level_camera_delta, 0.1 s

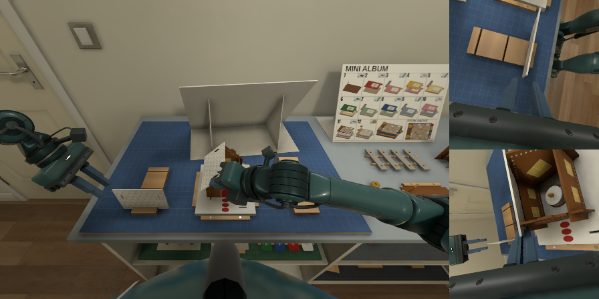R -23 384 285, -63 63 45, 71 71 0, 2. L -317 394 279, 47 88 -3, 0 -4 -100, 24. Base. Head 0 43. Camera 501, 0 68 73, 100 0 0

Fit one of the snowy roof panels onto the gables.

R501501500500500500498 B500500500 E501500
